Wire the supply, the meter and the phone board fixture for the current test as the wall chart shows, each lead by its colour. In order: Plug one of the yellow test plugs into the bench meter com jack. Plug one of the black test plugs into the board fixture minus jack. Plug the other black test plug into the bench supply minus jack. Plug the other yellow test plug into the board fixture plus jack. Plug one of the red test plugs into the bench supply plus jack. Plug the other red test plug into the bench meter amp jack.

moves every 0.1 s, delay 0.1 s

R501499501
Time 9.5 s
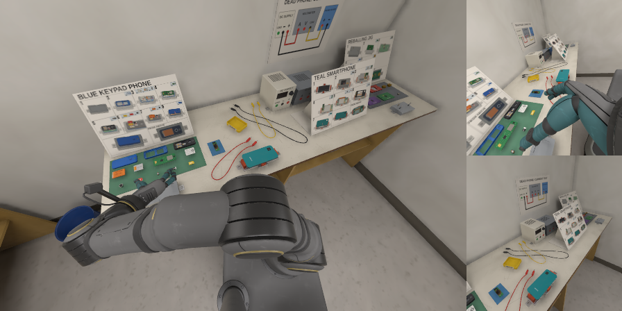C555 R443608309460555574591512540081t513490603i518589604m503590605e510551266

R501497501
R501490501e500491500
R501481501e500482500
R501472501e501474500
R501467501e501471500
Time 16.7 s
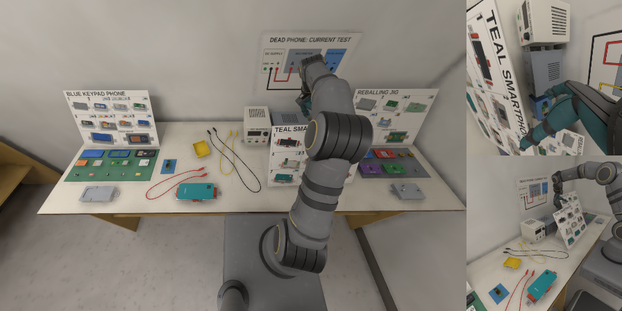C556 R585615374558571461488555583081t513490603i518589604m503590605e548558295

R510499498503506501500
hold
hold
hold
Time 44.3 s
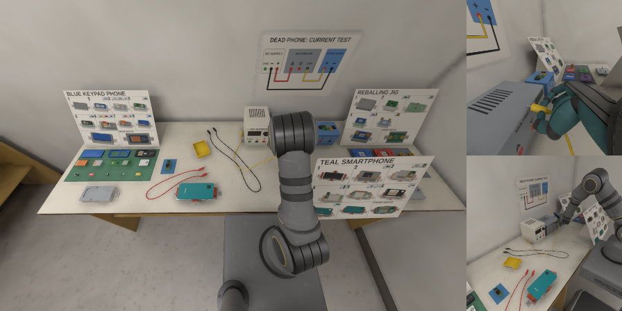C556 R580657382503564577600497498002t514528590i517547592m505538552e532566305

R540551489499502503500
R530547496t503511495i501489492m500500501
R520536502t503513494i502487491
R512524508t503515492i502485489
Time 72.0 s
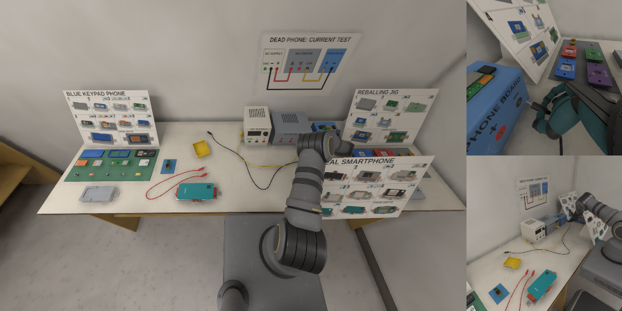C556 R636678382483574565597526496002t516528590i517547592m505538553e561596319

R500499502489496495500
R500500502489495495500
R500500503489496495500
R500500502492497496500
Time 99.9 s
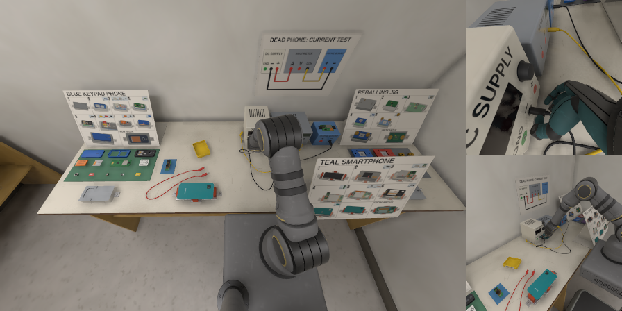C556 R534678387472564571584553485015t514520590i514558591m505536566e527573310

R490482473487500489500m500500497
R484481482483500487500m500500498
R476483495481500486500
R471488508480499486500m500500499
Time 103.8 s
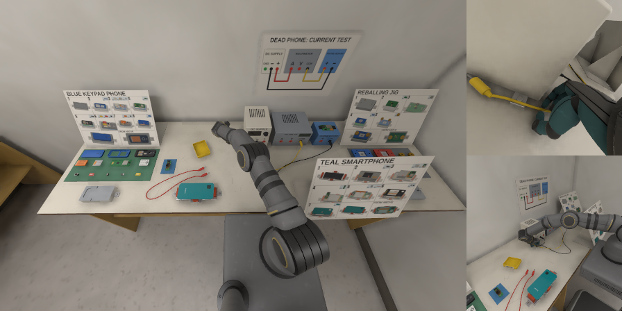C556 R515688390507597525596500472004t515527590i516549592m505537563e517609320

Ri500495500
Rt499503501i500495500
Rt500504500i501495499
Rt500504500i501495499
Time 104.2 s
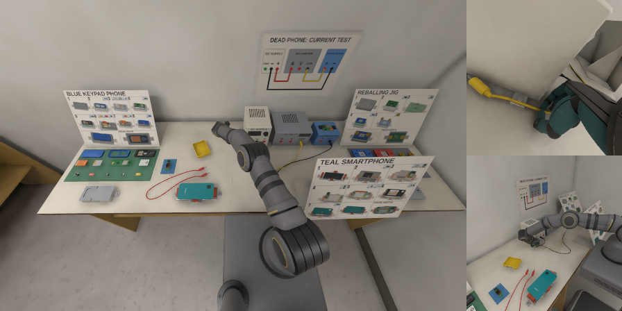C556 R515687390507597525596500472000t515529590i516544592m505537563e517609320

Rt500504500i501495498
Rt500501500i500499499
R501501500t500504498i501496497m500500499
Rt500507496i501493495m500500497
R500501500t501509496i502491494
R498500500m500500497
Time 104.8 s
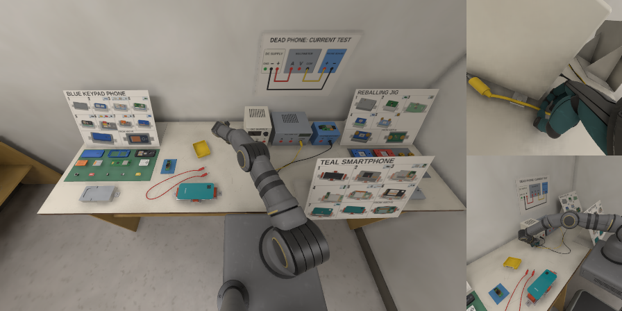C556 R515688390507597525596500472000t515530590i517543592m505537562e517609320

R494500500500499500500t500508496m500500497
R485499499500497500500i502492495
R475498498500494500500m500500497
R466498495500490500500
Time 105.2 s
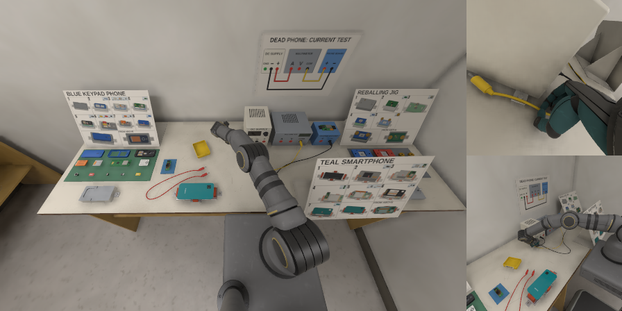C556 R513688390507597525596500473000t515531590i516542592m505537558e516610320

R461497492500486500500m500500497
R459498486500483500500t500506497i501494496
R460498481500482500500t500504498i501496497m500500498
R463500474500481500500m500501499
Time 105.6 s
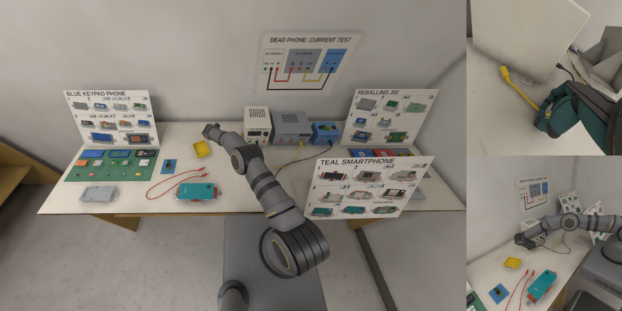C556 R501687388504597525599500485000t515531590i516542592m505537555e512609318

R468500469500481501500i500495497e487465487
R475501463500481501500t500505498
R482500459500482501500t500506497i501494496
R489500458500484500500t500507497i501493496m500500499
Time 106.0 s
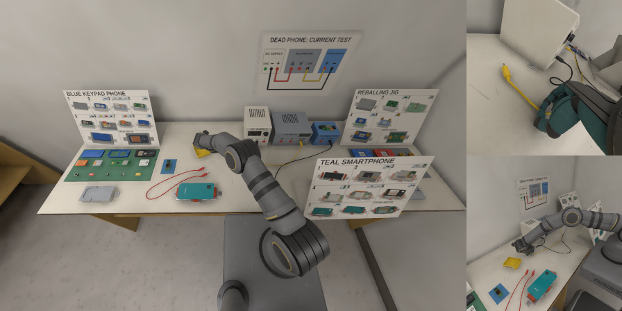C556 R490687379499597526600500506000t515530590i516543592m505538554e508599314

R495500461500487500500t500507496i501492495
R499501468499491500500t500508496i501492495
R501501476499495500500t500508496
R501500484499497500500
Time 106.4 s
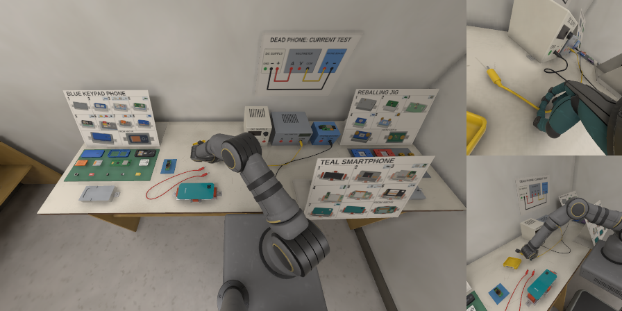C556 R487687367495596526598500521000t516531591i518542592m505538553e507588310

R501500490t500507496
R501500494
hold
Rt500508496
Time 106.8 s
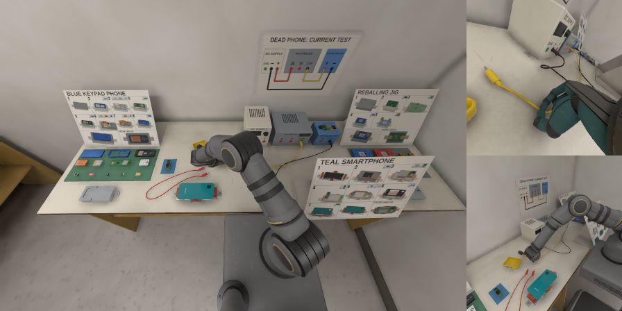C556 R487687363494597525597500523000t515530590i517542592m505538553e507586308

hold
hold
Rt500507497i501494496m500500501
Rt499500499i499503499m500499504
Rt499492501i498513500m500498507
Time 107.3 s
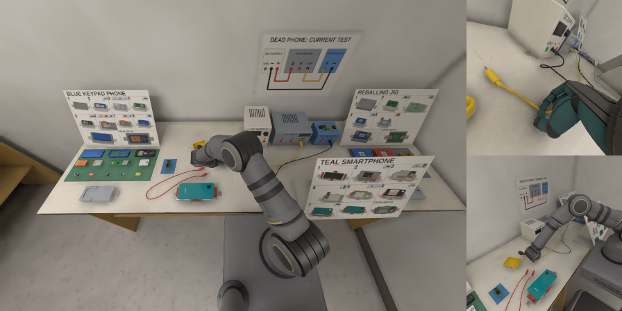C556 R487687363494597525597500523000t515531590i516542592m505538553e507585308

Rt499489501i498516500m500499505
Rt499488501i498514500
Rt499490501i499507500m500501504
Ri500502500
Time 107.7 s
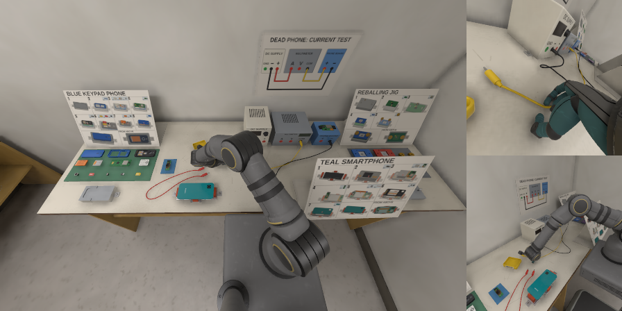C556 R487687363494597525597500523014t514521590i514558591m505536559e507585308

Rt500495500m500500503
Rt500497500
Rt500503499i500496499m500500499
Rt500508499i501494498m500500497
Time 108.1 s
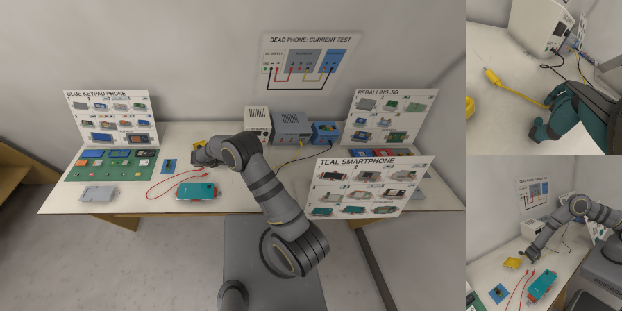C556 R487687363494597525597500523019t514517590i514559591m505537563e507585308

Rt500509498i501493497
Rt500501500i500503501m500500501
Rt500497501i499505502
hold
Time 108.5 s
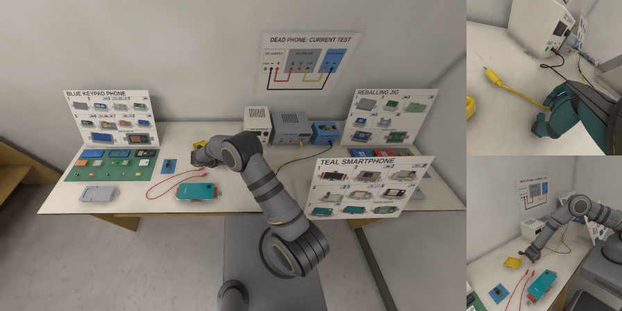C556 R487688363494597525597500523010t514523589i515555590m505536561e507586308

hold
R501493500502499501500
R501486501504497502500
R502478503509494504500
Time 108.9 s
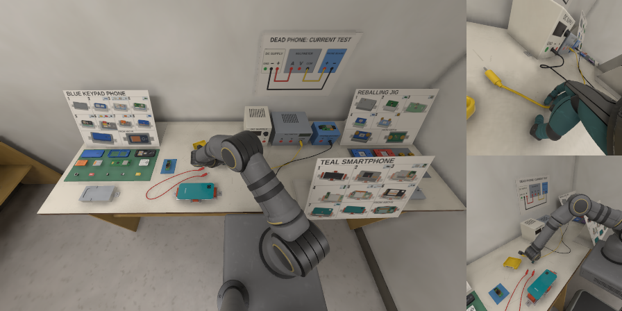C556 R487687363494596526597500524015t514520590i514559591m505537562e507585308

R502473505513491505500
R503473511516488507500
R503475517518487508500
R504481524519486508500
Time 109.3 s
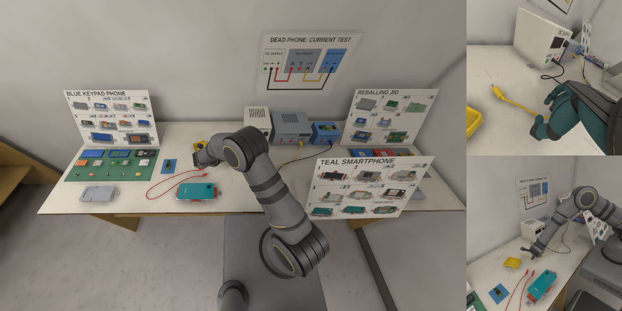C556 R487679365485592537594501533015t514520590i514559592m505537562e508578304

R502488528520486509500
R500499527519486508500
R498509524517487508500
R496514519513490506500
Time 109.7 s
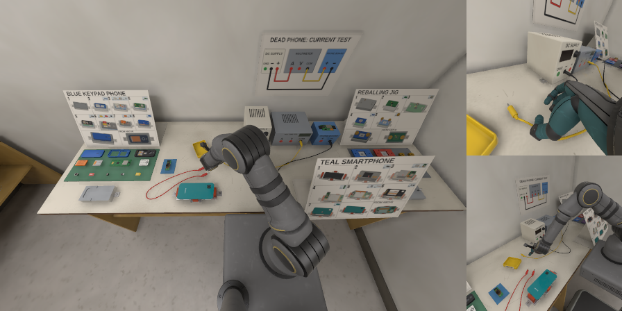C556 R487675374471580552588501547015t514520590i514559592m505537562e508574301

R495516515509493504500
R495512511
R496509508
hold
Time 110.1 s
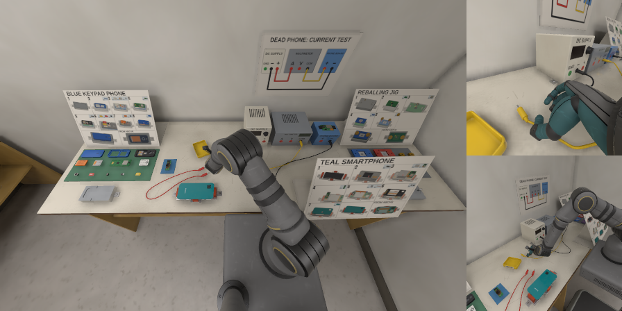C556 R485680379464574557584500554015t514520590i514559592m505537562e505579303

hold
hold
R500500501
hold
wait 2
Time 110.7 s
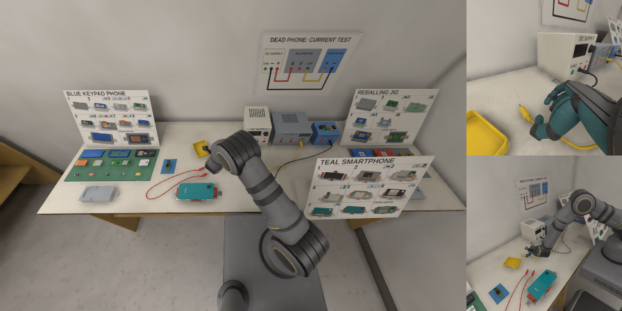C556 R485681380463573557584500554015t514520590i514559592m505537562e504581304

hold
R498499505
R495500510500500501500
R490504517
R488509521
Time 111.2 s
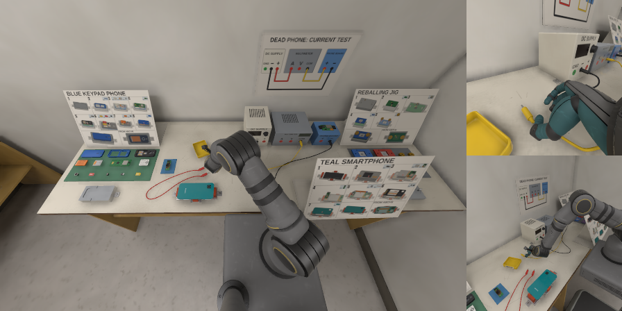C556 R484681381463573557584500554015t514520590i514559592m505537562e504582304

R489514519
R493517513
R497515507e493517503
R499512503
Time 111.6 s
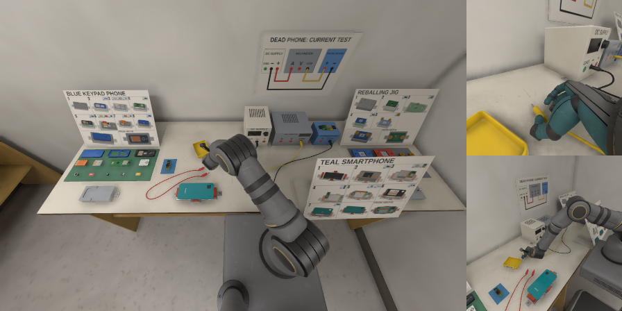C556 R480685387463573557584500554015t514520590i514559592m505537562e503588307

hold
hold
hold
hold
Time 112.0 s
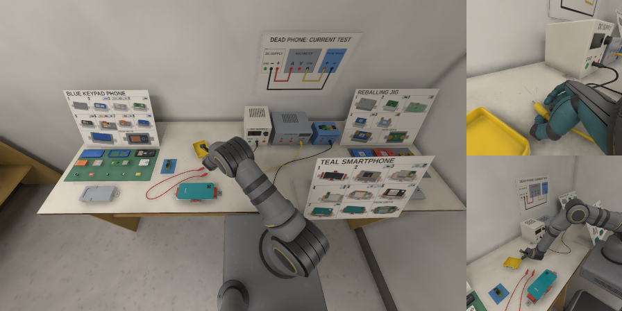C556 R480687387463573558584500554015t514520590i514558591m505537562e502591307

Rt500505500i500495500
hold
hold
Ri501495500
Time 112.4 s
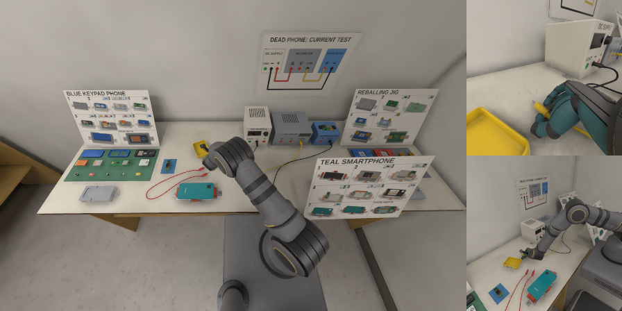C556 R480687387463573558584500554010t515523590i515555591m505537562e502591307

Rt500502500
Ri501496500
Rt500503500i500496500
Ri500498500
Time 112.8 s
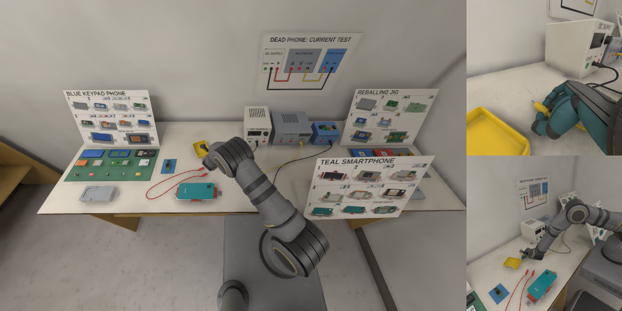C556 R480687387463573557584500554006t515525590i515551591m505537562e502591307

Rt499503498i500497498
Rt501511495i502490494m500500498
Rt502518490i504483489m500500497
Rt502519490i504483489
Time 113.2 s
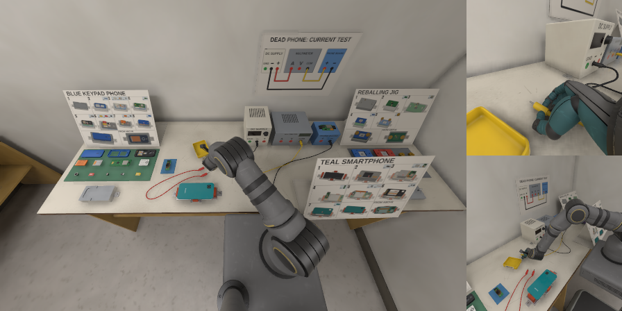C556 R480687387463573557584500554003t515527590i516549590m505537561e502591307

R501498500t502515493i503487493m500500497
R501495500t502515493i503486492
R503486500t502517491i504484489m500500497
R506474500501500500500i504484489
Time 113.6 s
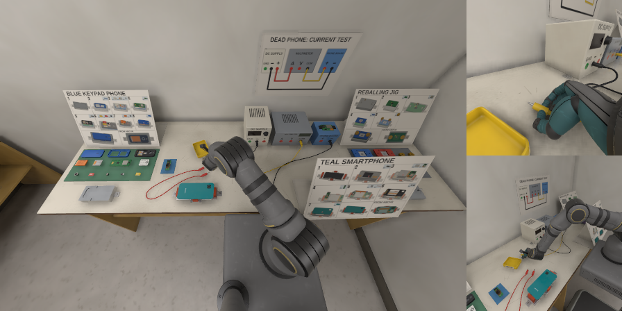C556 R480686387463573557584500554002t515529589i515548592m505537558e502590307

R517465498503502501500t502512494i503488492m500500497
R534461495505505501500t501508497i502491495
R550463492507507501500m500500498
R561467490508508501500t501509496i502490494m500500498
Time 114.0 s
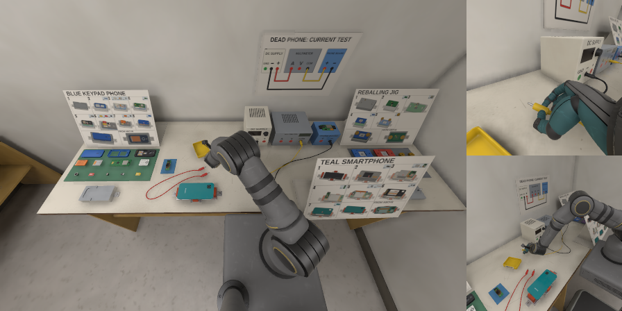C556 R486676386464571561585499552001t514529589i516548592m505537555e504583305

R567470490508508502500t502512494i502488492m500500498
R568471490507508502500t502514493i502486491
R569471491506508502500t503516491i504485489
R570472492505508502500t503517490i504483487
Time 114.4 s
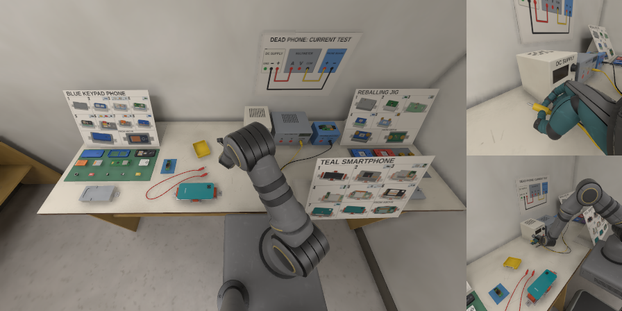C556 R506667384468565569589497545001t514529589i516548592m505537553e511572302

R570474494504508502500t503514493i503486490m500501499
R571477495503508503500t502509496i502490494
R572480497501507503500t502508496i502491494
R574484499500507503500
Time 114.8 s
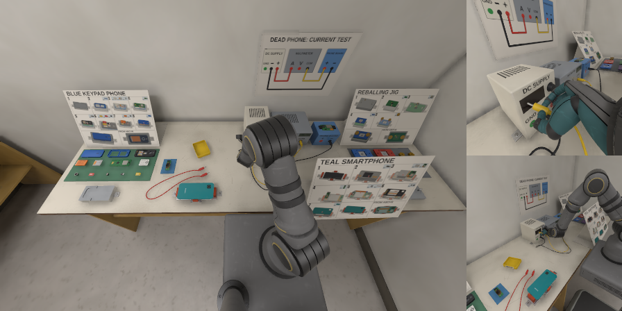C556 R528658382472561574593497537002t514529590i515548592m505538552e520565299

R574487500499507503500
R575490501499507502500
R575492501498508502500
R575494502497508502500
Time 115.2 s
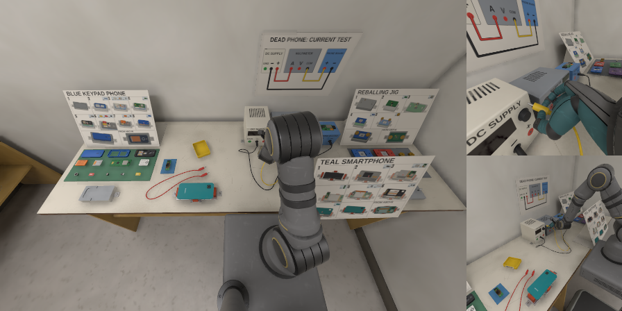C556 R550654382476561576595500530002t514529589i516548592m505538552e529561298

R576495502496508502500
R576497502495508502500
R576499500494508502500
R575501500493508502500
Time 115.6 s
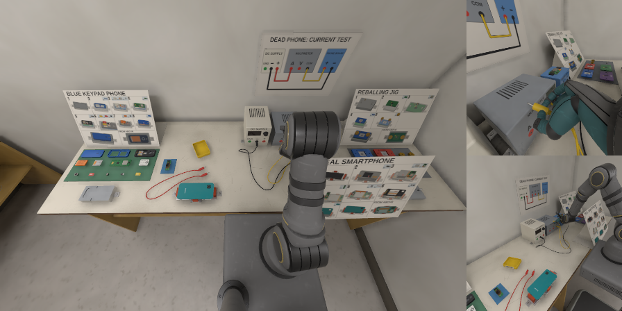C556 R574653383481563575598504522002t514529589i516548592m505538552e538560299

R575504499493508502500
R574508498492509501500
R572514497492510500500t502511495i502489493
R569522496492511498500t502513494i502487492
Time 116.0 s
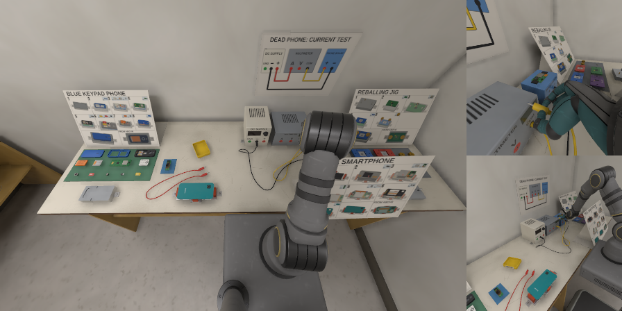C556 R597655382486569571599507513002t514529589i516548592m505538552e547563302

R563532495492511497500t503515492i503486490
R556543494493510495500t503517490i502484488
R546547494495509495500t503519489i503482487e510544531
R534546494497507495500t503519488i504482486e508543527
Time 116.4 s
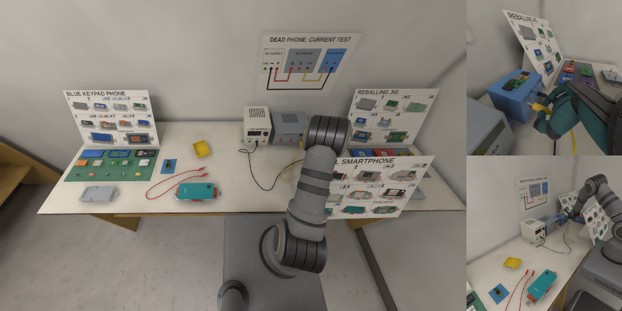C556 R617665381496575566600504501002t514529589i515548592m505538552e554572309

R522538497e506536520
R513527502501502497500t504519488
R506517506t504517490i504483488
R502509507t503513493i503486491
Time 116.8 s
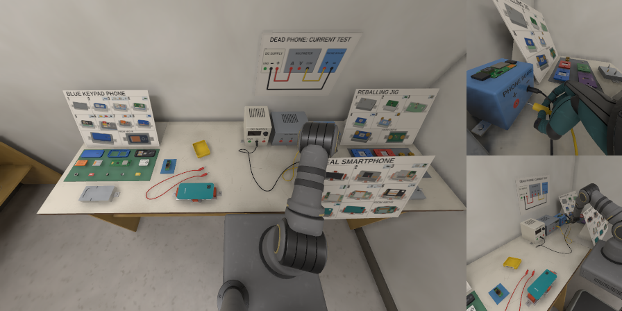C556 R624677380502576565600501496002t514529589i515548592m505538552e556583316

R501503506t502509496i502490494m500500499
R500501504t501510496i502489494
Rm500499500
R500500501m500500501
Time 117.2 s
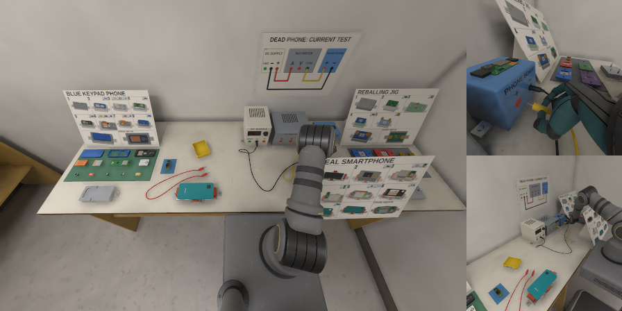C556 R624678382502575566600500496002t514529590i517548592m505538551e556586317

hold
hold
hold
hold
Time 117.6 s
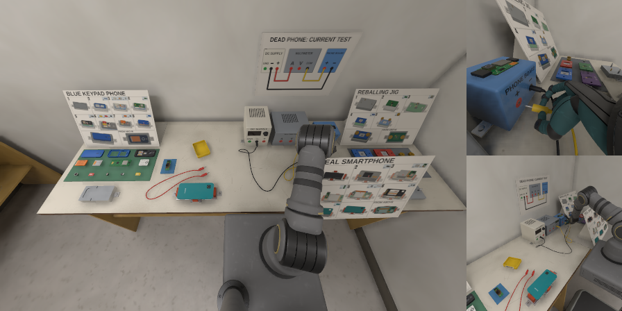C556 R624678382502575566600500496001t513529590i519547592m505538552e556587317

R499500500
hold
hold
hold
hold
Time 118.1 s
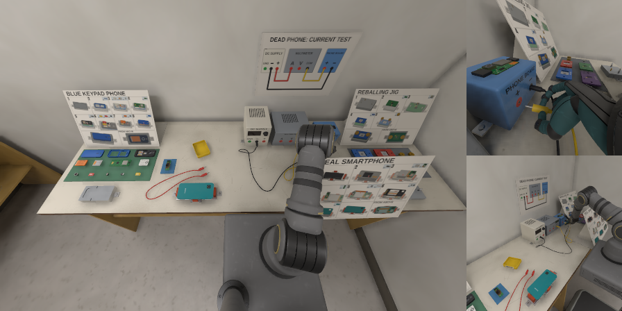C556 R624678382502575566600500496001t512529590i519547592m505538552e556587317

hold
hold
hold
hold
R501500501497504501500
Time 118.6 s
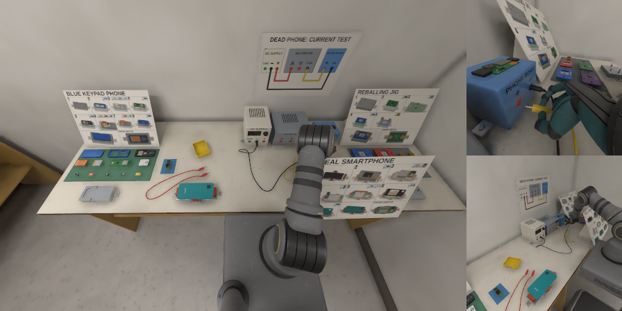C556 R624678382502575566600500496001t512529590i519547592m505538552e556587317

R501500501494508503500
R500500503492511504500
R499499504492512504500
R499498504492512503500t504510495
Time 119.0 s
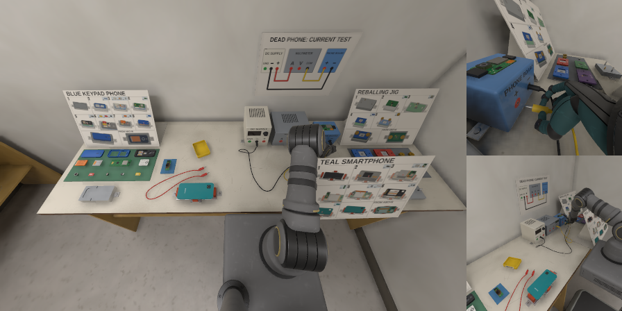C556 R625679382505579561599503488001t512529590i519547592m505538552e551589319

R498497505493511503500t504511494i498489493
R498497504494508502500t504513493i499487492
Rt503510495i498490494
R500499501498503500500
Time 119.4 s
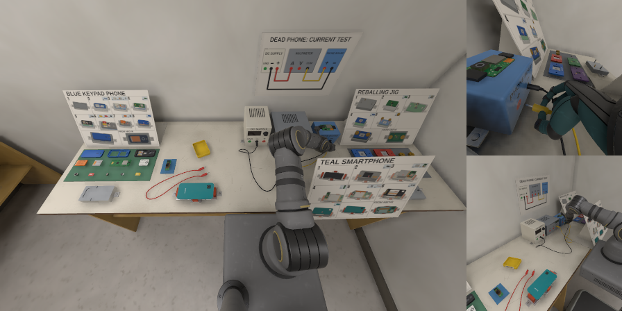C556 R624678383509583554597505477001t513529590i517547592m505538552e541597323

hold
hold
hold
hold
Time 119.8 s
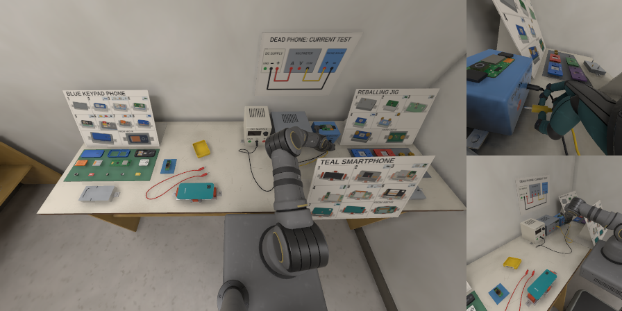C556 R624678383510584553597504475001t512529590i522546592m505538552e539599323

hold
hold
hold
hold
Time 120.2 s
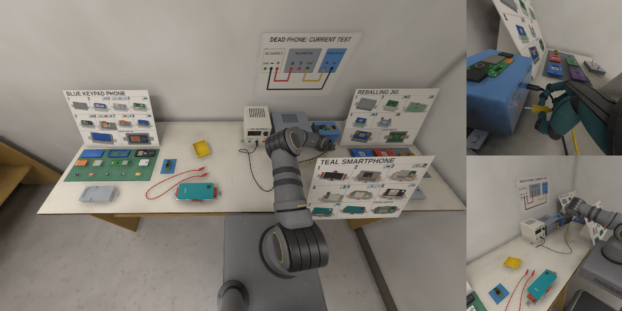C556 R624678383510584553597504475001t512529591i522546592m505538552e539599323

Rt505511494
hold
R500499501499502502500
R500499501498504504500
R500499502497505506500
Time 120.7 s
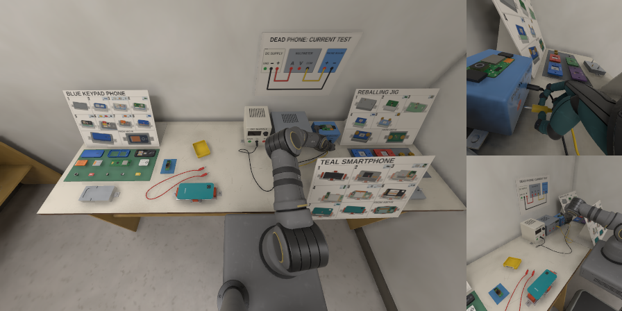C556 R624678383510584553597504475001t512529591i522546592m505538552e539599323

R500500502497506507500
R500499502497506507500
R500500501497507507500
R500499501497507507500
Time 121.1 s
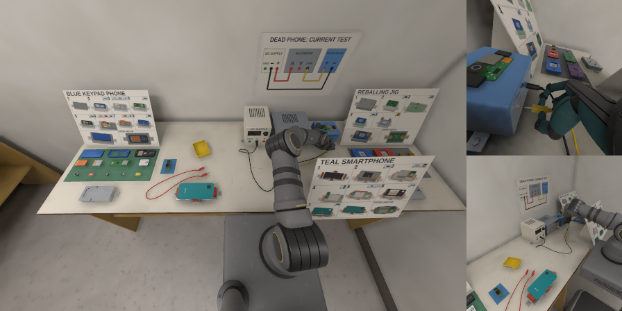C556 R624678384507586550595510469001t512529591i522546592m505538552e540601324

R500499502497506507500
R500499503497505505500
R500500505
R500500506
